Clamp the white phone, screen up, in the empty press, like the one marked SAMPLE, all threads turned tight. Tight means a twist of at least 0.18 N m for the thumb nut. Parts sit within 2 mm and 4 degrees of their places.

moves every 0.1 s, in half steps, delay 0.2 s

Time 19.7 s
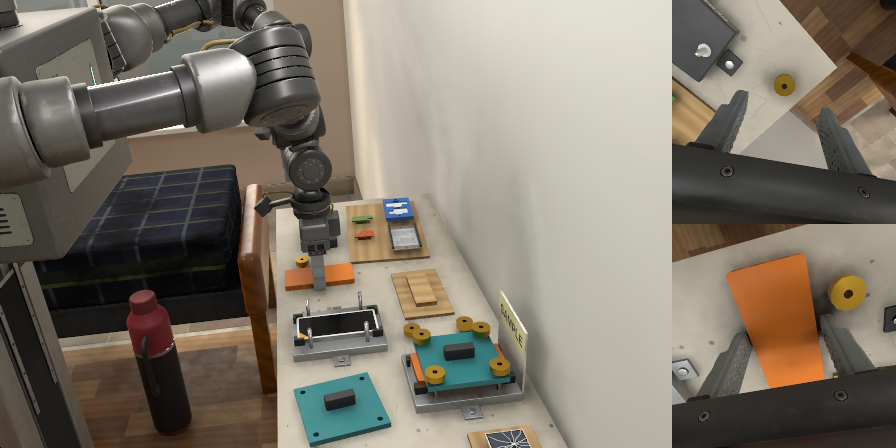C525 R480644497500600500491500600065e477541446 L469628570500600500441500581065e439535616

R500482500500500500490
R500450500500500500490
R502422490
R503406472
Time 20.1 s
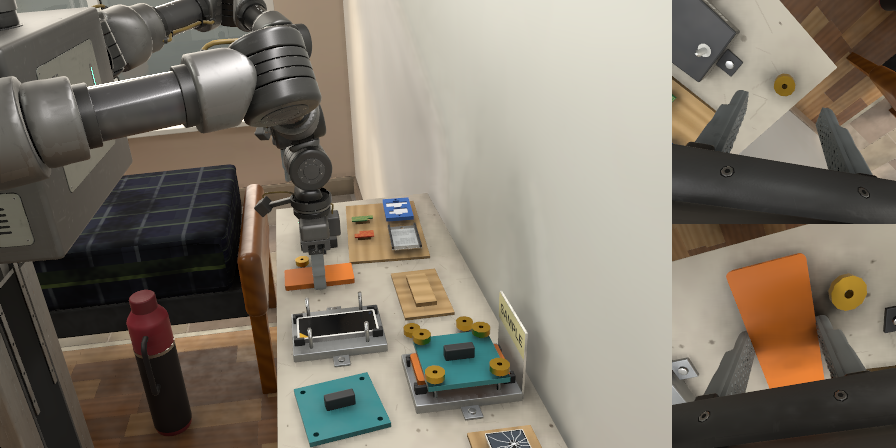C525 R481644497500600500491500600057e477541446 L469628570500600500441500581065e439535616

R511424437
R521458398
R528488369e526474381
R527500361e519478375
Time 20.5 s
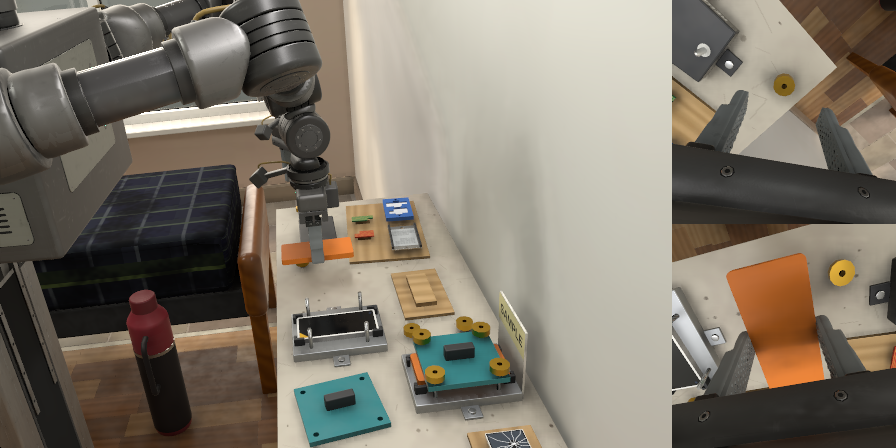C525 R481628492500600500491500600057e479529438 L469628570500600500441500581065e439535616

R527506365e512486378
R522516380
R516532409
R510550447
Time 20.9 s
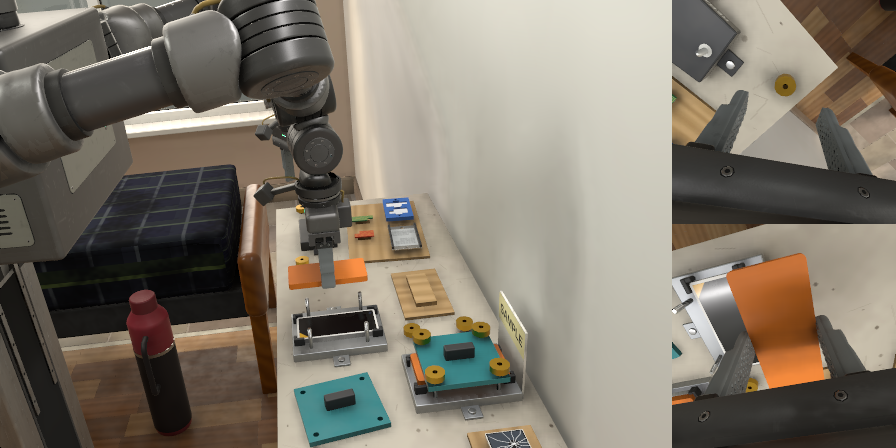C525 R487627466500600500491500600057e483525414 L469628569500600500441500581065e439535616

R504546480
R500526498
hold
hold
